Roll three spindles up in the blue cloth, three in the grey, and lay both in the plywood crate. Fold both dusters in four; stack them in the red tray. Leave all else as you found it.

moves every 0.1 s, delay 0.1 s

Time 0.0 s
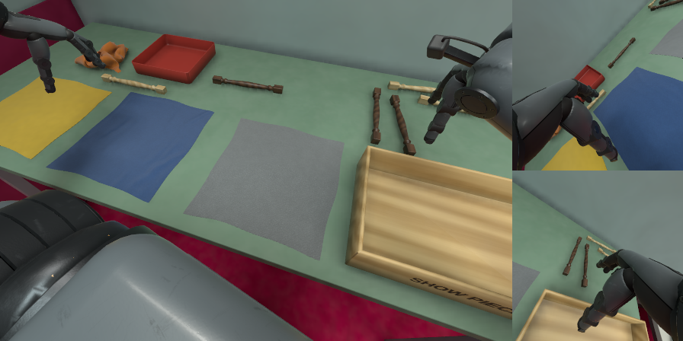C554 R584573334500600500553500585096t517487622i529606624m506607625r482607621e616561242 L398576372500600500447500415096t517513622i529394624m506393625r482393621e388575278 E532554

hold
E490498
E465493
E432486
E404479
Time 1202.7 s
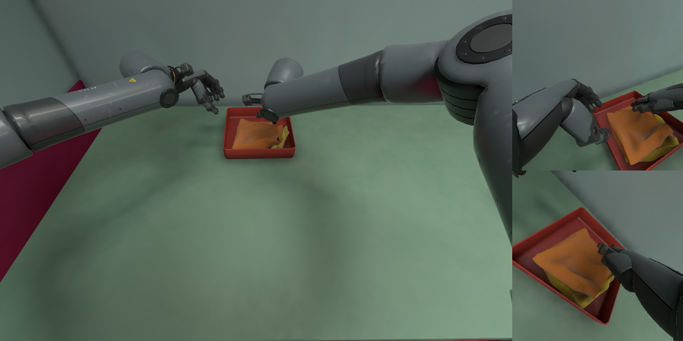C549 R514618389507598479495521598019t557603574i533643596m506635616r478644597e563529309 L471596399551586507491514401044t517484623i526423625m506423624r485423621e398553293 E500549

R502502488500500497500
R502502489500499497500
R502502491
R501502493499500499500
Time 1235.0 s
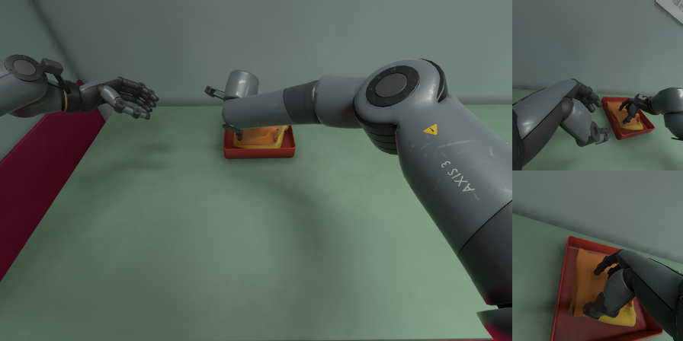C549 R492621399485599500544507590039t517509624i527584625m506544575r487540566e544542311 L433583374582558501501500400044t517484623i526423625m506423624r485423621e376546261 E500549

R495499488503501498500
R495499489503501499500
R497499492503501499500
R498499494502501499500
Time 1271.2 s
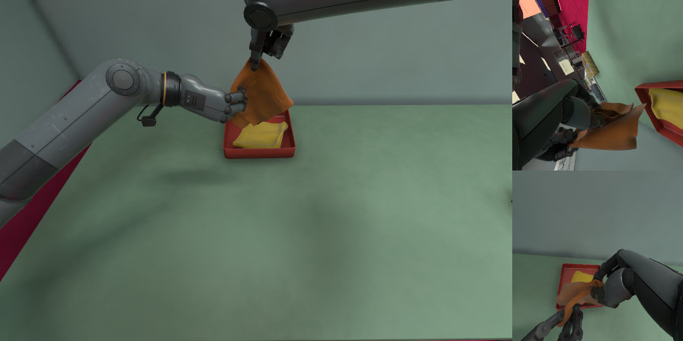C549 R500557377468595503543512590000t516539622i524554623m506545563r486543556e574501293 L488576369555533577422486561000t517461625i524447626m506447626r487452621e392577280 E500549

R499492497495501502500 L495486491491501504500
R498492496495500502500 L496486491491501504500
R498492495495500502500e497496498 L496485490490502504500
R498491494495500502500 L496484490490502504500
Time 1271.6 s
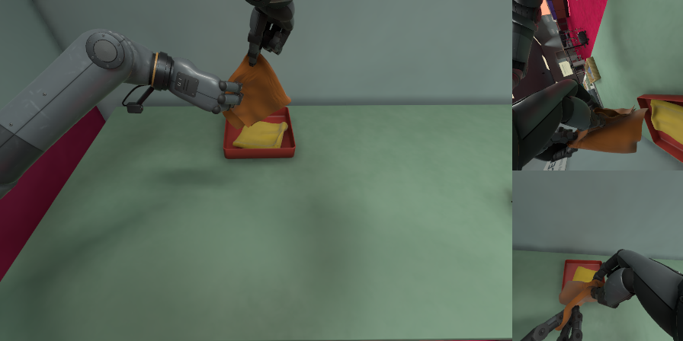C549 R499553375465594496543520588000t516539622i524554623m506545563r486543556e574501293 L486570364554547570424490565000t517461625i524447626m506447626r487452621e391571282 E500549

R499490493496500502500 L495483490491501505500
R499490492496500502500 L496483490491501505500
R499490493495501502500 L497483489491501505500
R499489493495501502500 L496483489491501505500
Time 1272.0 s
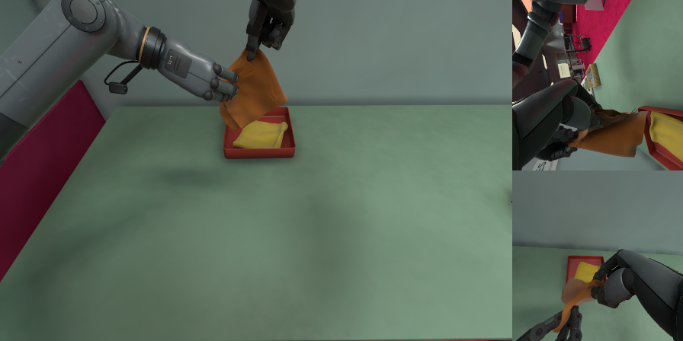C549 R499549372462592490543527586000t516539622i524554623m506545563r486543556e573500292 L484564360551560562426494567000t516461625i524447626m506447626r487452621e391565285 E500549

R498490493495500502500 L495482490491501505500
R499490493496500503500 L496483490491501505500
R499491494496501502500 L497485491492501504500
R500492495496501502500 L498487492493501504500
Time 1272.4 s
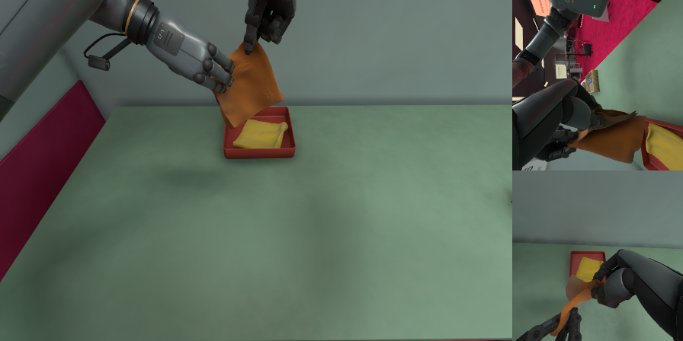C549 R498545369458590484542535584000t516539622i524554623m506545563r486543556e574500292 L482557355547571552427498568000t516461625i524447626m506447626r487452621e393558288 E500549

R499495496 L498490494495501503500
R500497498499500501500 L499494496497500501500
L499498499498500500500
R500499500
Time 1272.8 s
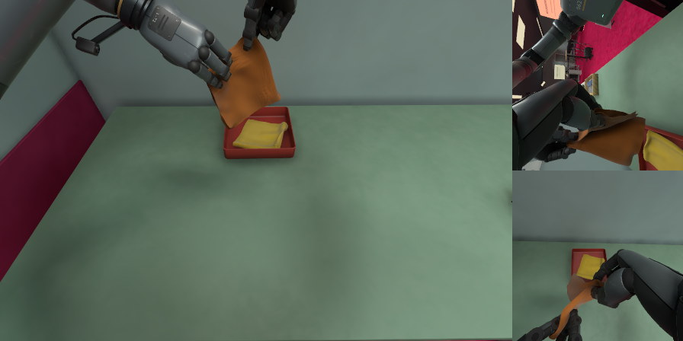C549 R497543367457588481542538582000t516539622i524554623m506545563r486543556e574499291 L482553352545576547428500569000t516461625i524448626m506447626r487452621e394555289 E500549

L500500500
hold
hold
hold
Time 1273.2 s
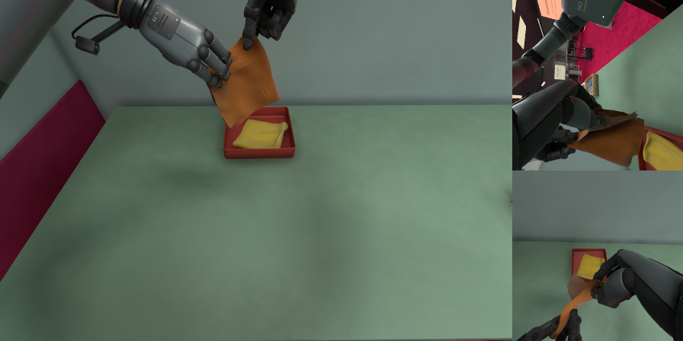C549 R497543367457588481542538582000t516539622i524554623m506545563r486543556e573499291 L481553352545576546428500569000t516461625i524448626m506447626r487452621e394555290 E500549

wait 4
Ri499489496
R500501499t502504498i500496498m500499502r500499502
Rt501488501i501511501m500500506r500498506
R499501499t501477502i502523502m500498508r500499507
R499501499t500476502i502524502m500499508r500500506
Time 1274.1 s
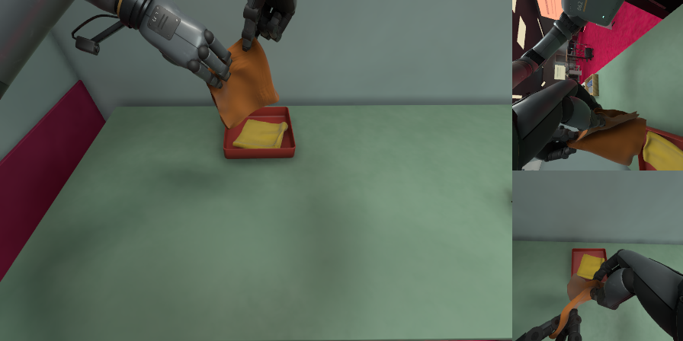C549 R497543367457588481542538582002t517534622i525559623m506544567r487541560e574499292 L481553352545576546428500569000t517461625i524448626m506447626r487452621e394555290 E500549

R499501499m500500506r500499505
R499501499
Rt500498500i500501500
hold
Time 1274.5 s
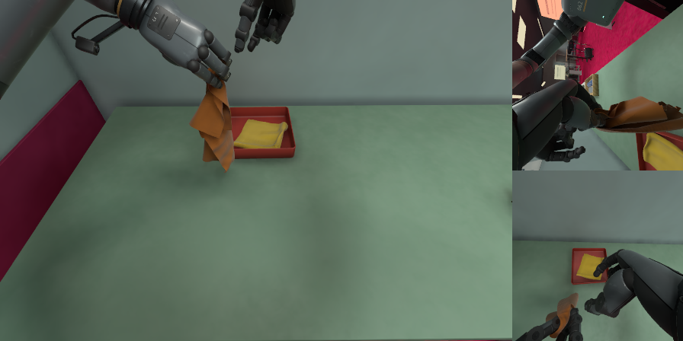C549 R497544367457588481542538582031t517514624i527579625m506544574r487540566e574499292 L481553352545576546428500569000t517461625i524447626m506447626r487452621e394555290 E500549

hold
hold
hold
hold
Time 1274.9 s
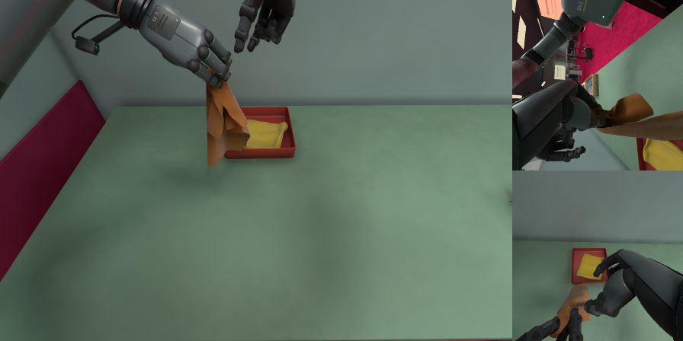C549 R497544367457588481542538582032t517513624i526579625m506544575r487540567e574499292 L481553352545576546428500569000t517461625i524447626m506447626r487452621e394555290 E500549

hold
hold
hold
R502499500500499500500 L500499500499500501500
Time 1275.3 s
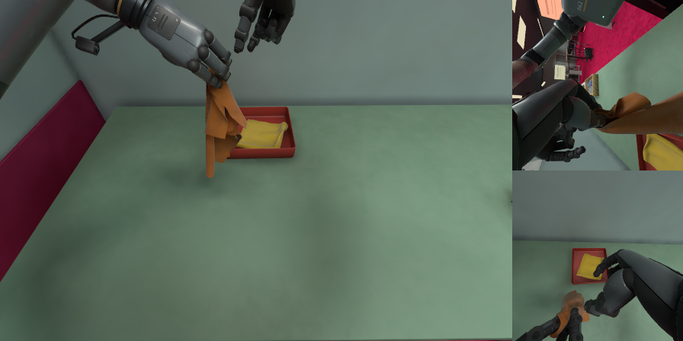C549 R497544367457588481542538582032t517513624i526579625m506544575r487540567e574499292 L481553352545576546428500569000t517461625i524447626m506447626r487452621e394555290 E500549

R505498501501498500500 L500498500498501503500
R509495503503497501500 L501496500496502505500
R512493505505496502500 L502495500495503506500
R516491506506496502500 L502494501493504507500
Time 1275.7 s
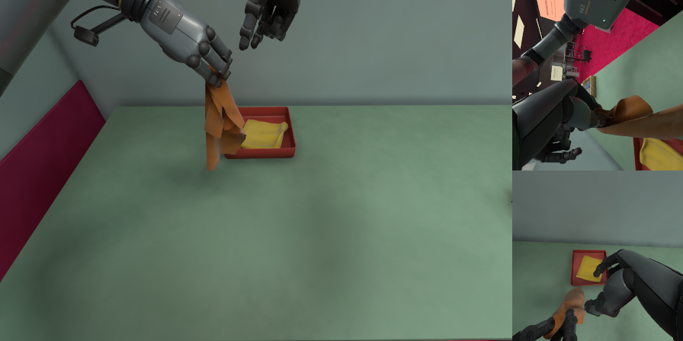C549 R499542368456588483539536585032t517513624i526579625m506544575r487540567e576500291 L481552352542581542429500571000t517461625i524447626m506447626r487452621e396553292 E500549

R517490507507495502500 L501493501492504509500
R517491507507494502500e516501492 L501493502492502509500
R517492506506494503500e516501492 L502494502492500508500
R516496503505495503500 L502495501493497506500
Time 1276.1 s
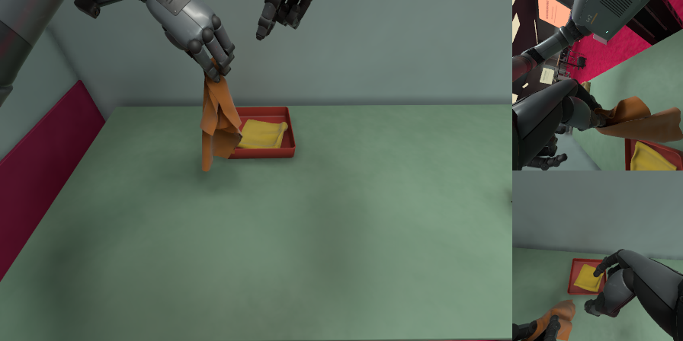C549 R506538371455588488531528591032t517513624i526579625m506544575r487540567e583500288 L481550353533589530432500574000t517461625i524448626m506447626r487452621e403548297 E500549

R516500502504495502500 L503495501494494505500
R515502501504495502500 L503496502495491504500
R514503501503495503500 L503497502495490504500
R514505500503495503500 L502497502495489504500e500491499
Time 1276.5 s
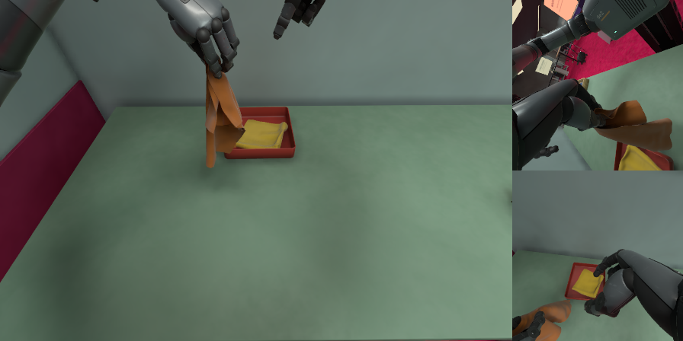C549 R513539372453587490522523595032t517513624i526579625m506544575r487540567e590503285 L482548353523594525425501566000t517461625i524448626m506447626r487452621e407544300 E500549

R515505500503495503500 L503497502495488504500
R515505499503495502500 L503496502495488503500
R515504499503495502500 L503496502495489503500
R514504500503495503500 L503496502496489503500
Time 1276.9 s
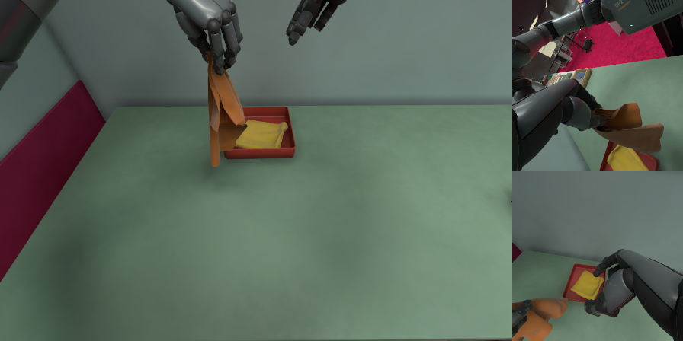C549 R520541372450586490514519597032t517513624i526579625m506544575r487540567e597506282 L483547354514597520415502552000t517461625i524447626m506447626r487452621e407541300 E500549

R514505500503495503500 L503497502496489503500
R513505500503495502500 L502498502496490503500
R511504500502496502500 L502497502496491503500
R508502500502498502500 L501498501497494502500
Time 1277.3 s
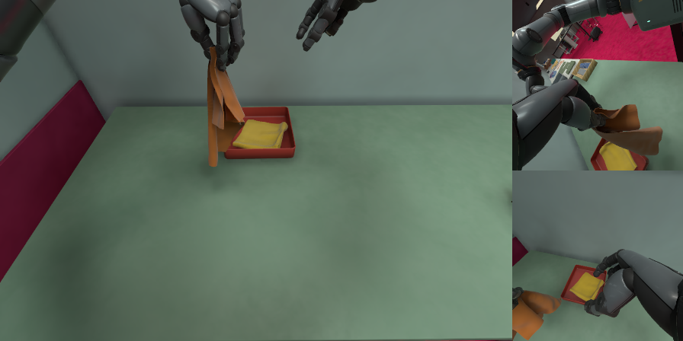C549 R525543372448585490506515599032t517513624i526579625m506544575r487540567e602510279 L484546355506599515407500538000t517461625i524447626m506447626r487452621e408539300 E500549

R505501500501499501500 L501499501498497501500
R502500500500499500500
L500499500500499500500
hold
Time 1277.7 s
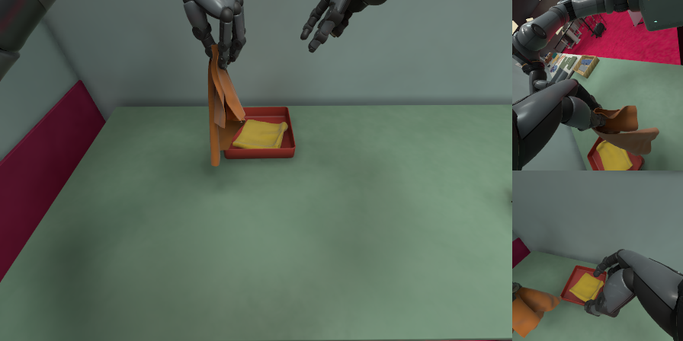C549 R527543372447584490504514599032t517513624i526579625m506544575r487540567e604511278 L484546355504599513406500534000t517461625i524447626m506447626r487452621e409537301 E500549

hold
hold
hold
hold
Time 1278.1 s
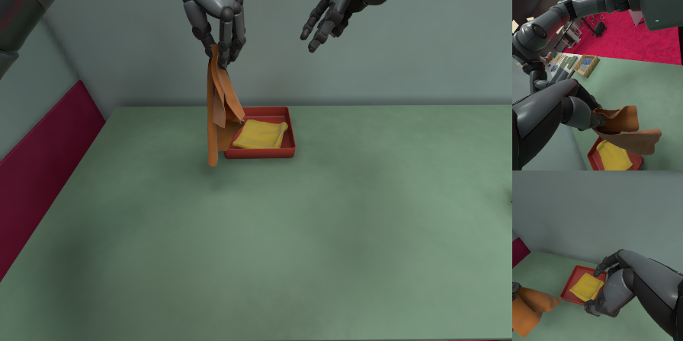C549 R527543372447584490504514599032t517513624i526579625m506544575r487540567e604511278 L484545355504599513406500533000t517461625i524447626m506447626r487452621e409537301 E500549

hold
hold
hold
hold
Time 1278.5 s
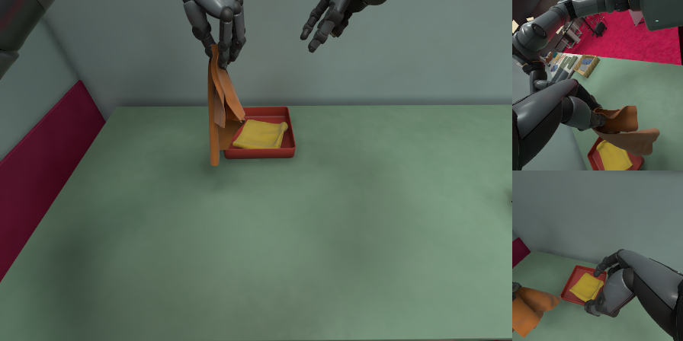C549 R527543372447584490504514599032t517513624i526579625m506544575r487540567e604511278 L484545355504599513406500533000t517461625i524447626m506447626r487452621e409537301 E500549

hold
hold
hold
hold
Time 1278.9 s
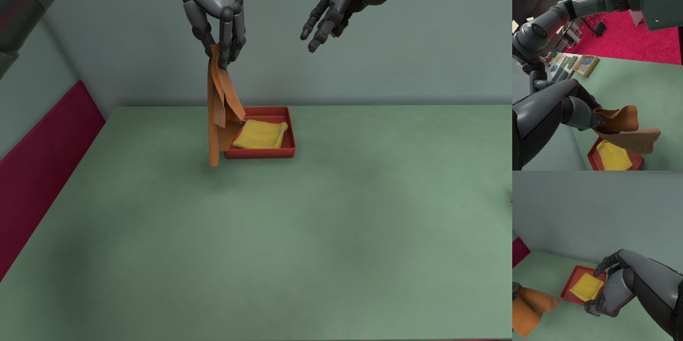C549 R527543372447584490504514599032t517513624i526579625m506544575r487540567e604511278 L484545355504599513406500533000t517461625i524447626m506447626r487452621e409537301 E500549

hold
hold
hold
hold
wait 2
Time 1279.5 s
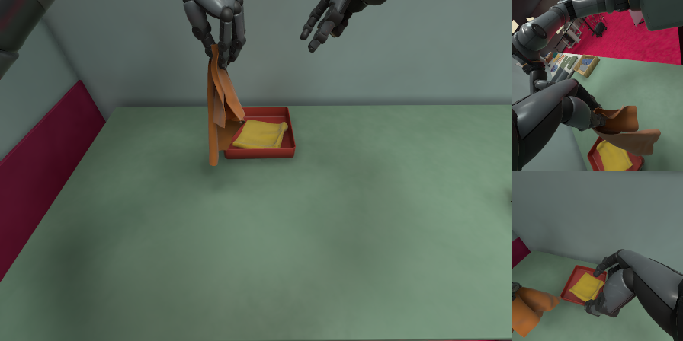C549 R527543372447584490504514599032t517513624i526579625m506544575r487540567e604511278 L484545355504599513406500533000t517461625i524447626m506447626r487452621e409537301 E500549

hold
R500501499 L500500500499499500500
R501501499500500501500 L500500500499497500500
R502503499500499501500 L500500500498494500500
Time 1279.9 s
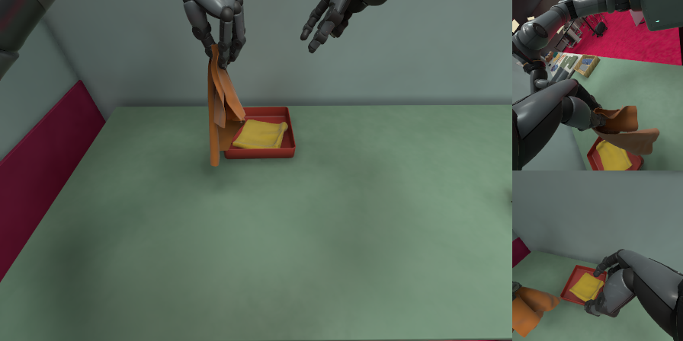C549 R527543372447584490504514599032t517513624i526579625m506544575r487540567e604511278 L484546355504599512405500532000t517461625i524447626m506447626r487452621e409537301 E500549

R502504499501499502500 L500499501496491500500
R503505498501499502500 L500499502495489499500
R504506498501499502500 L500499502495488499500
R504506498501499503500 L499499501495488499500
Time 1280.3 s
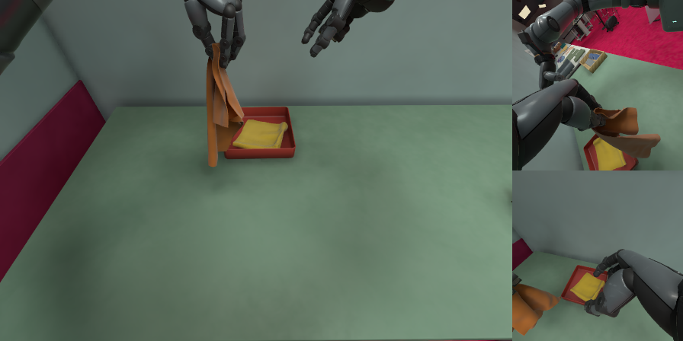C549 R528545371445583490502513599032t517513624i526579625m506544575r487540567e606512277 L484545356504600507402502518000t517461625i524447626m506447626r487452621e408537300 E500549

R503506498500498502500 L500499501495488499500
R503505498500498502500 L500500501494487499500e494496495
R504505498501499503500e503500495 L500500502494487499500
R504506498501499503500 L500499502495488499500
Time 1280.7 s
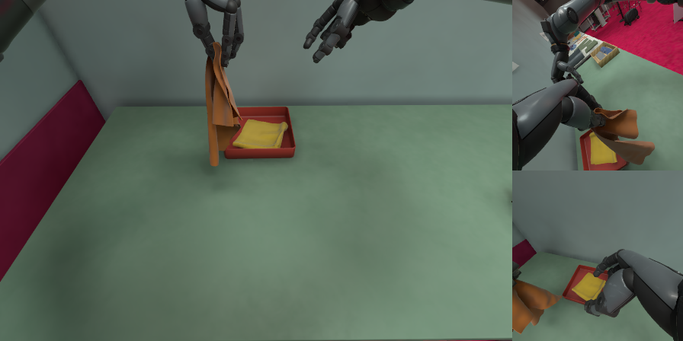C549 R530548371442581489500513599032t517513624i526579625m506544575r487540567e608514276 L484545356504600499400504499000t517461625i524447626m506447626r487452621e406536299 E500549

R504505498501499502500 L500499501495488499500
R504506498500499502500 L499499501495487499500
R503506498500499503500 L499499502495487500500
R503506498501498502500 L500499502494488500500
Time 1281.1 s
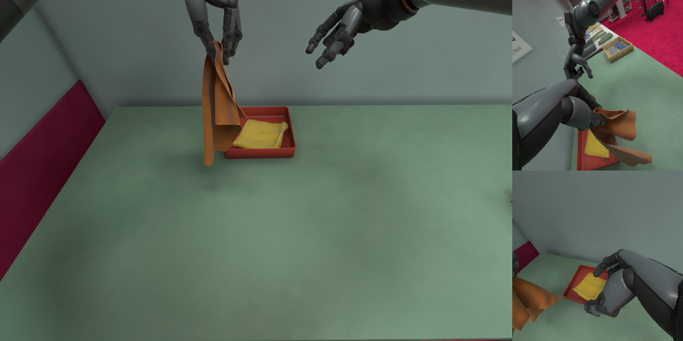C549 R531550370439579489498512599032t517513624i526579625m506544575r487540567e610515274 L484545357507599492402505479000t516461625i524447626m506447626r487452621e404535297 E500549

R504506498501498502500 L500499501494488499500
R504506498501499503500 L500500501495487499500
R504506498501499503500 L500500501495487499500
R503505498501499502500 L499499502495488499500
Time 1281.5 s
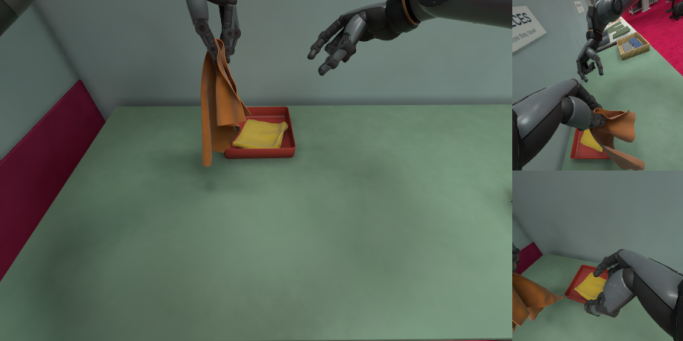C549 R533553369436576489495510599032t517513624i526579625m506544575r487540567e611517272 L484545357510598485408503461000t516461625i524447626m506447626r487452621e403535296 E500549

R503506498500499502500 L499499502495488499500
R503506498500498502500 L499499501495487499500
R503506498501498502500 L499499501495487498500
R503506498500499502500 L499499502496488496500
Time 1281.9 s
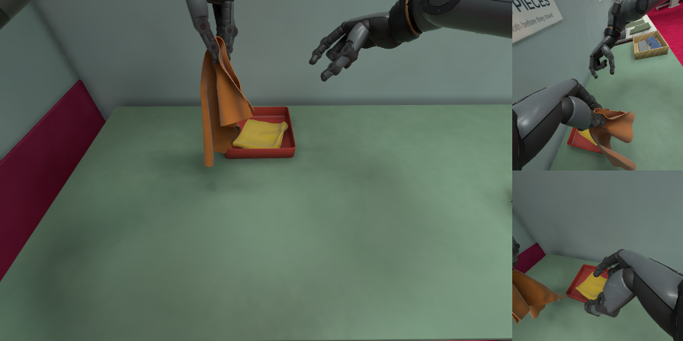C549 R534555368434574488492509599032t517513624i526579625m506544575r487540567e613518271 L484544358515597480417501444000t516461625i524447626m506447626r487452621e401534294 E500549

R502506498500499502500 L499500502496488496500
R501506499500499502500 L499500502496488495500e491497491
R501506498500499503500 L499500501497488494500
R502506498500499502500 L498499501497488494500
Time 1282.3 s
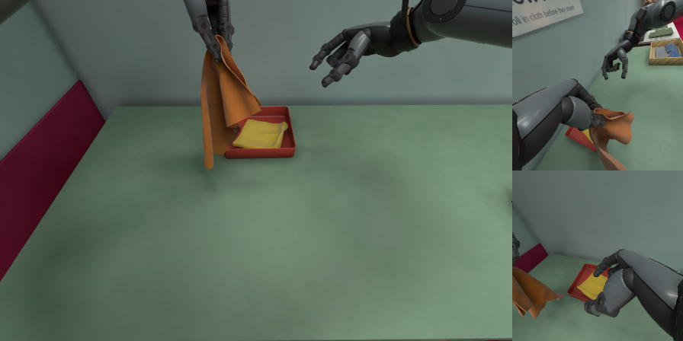C549 R535558368432572487490509599032t517513624i526579625m506544575r487540567e614520270 L484544359526594478429503429000t516461625i524447626m506447626r487452621e398534291 E500549

R502506498500499502500 L499499501497488495500
R502506498500498502500 L499500502497488495500
R502506498500498502500 L499500502497487494500
R501506498500499502500 L499500501497487494500
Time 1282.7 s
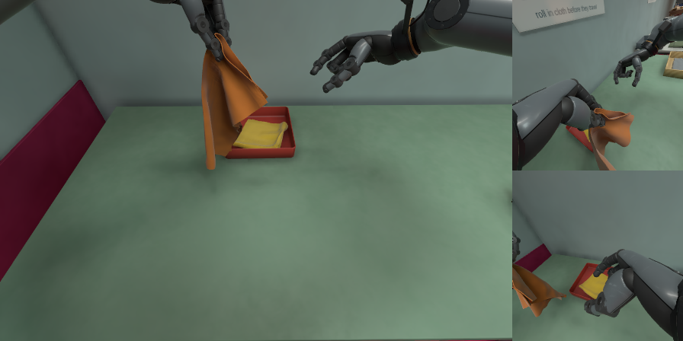C549 R536561367430570486488508599032t517513624i526579625m506544575r487540567e615521270 L484544359538590479444505417000t516461625i524447626m506447626r487452621e394534288 E500549

R501506498500499502500 L498500501497488495500
R501506498500499502500 L498500501497488495500
R502506498500499502500 L499500501497488494500
R501506498500498502500 L499500501497488494500
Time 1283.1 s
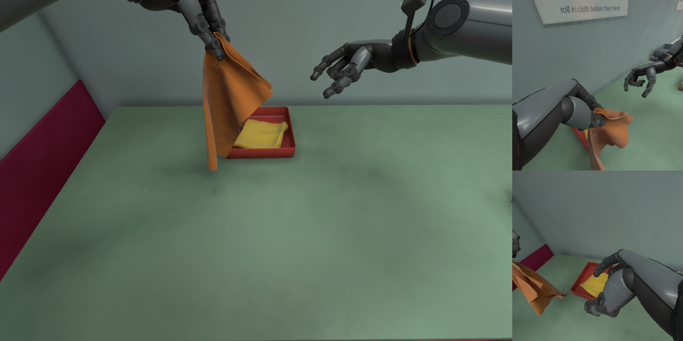C549 R536563366428568485486508599032t517513624i526579625m506544575r487540567e616523269 L484543360549586484461505408000t516461625i524448626m506447626r487452621e391534284 E500549

R501506498500498502500 L499500501497488495500
R501507498500499502500 L499500501496488495500
R502506498500499502500 L499500501497488495500
R502506498500499502500 L499500501497489495500
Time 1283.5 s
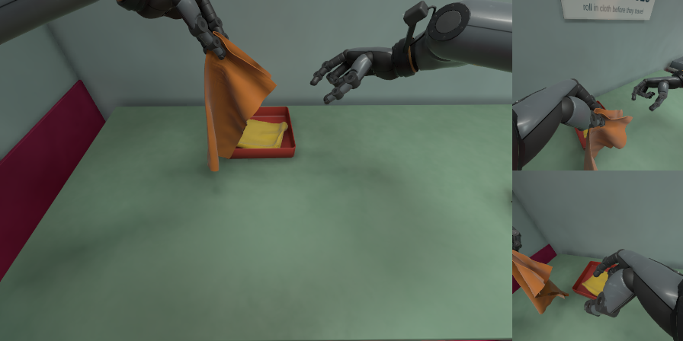C549 R537566365427566483484507598032t517513624i526579625m506544575r487540567e616524269 L484543361558581489479502402000t516461625i524448626m506447626r487452621e388533281 E500549

R501504499500499502500 L500499501497490495500
R501503499 L500500501498493497500
R500502499 L500500500499496499500
hold
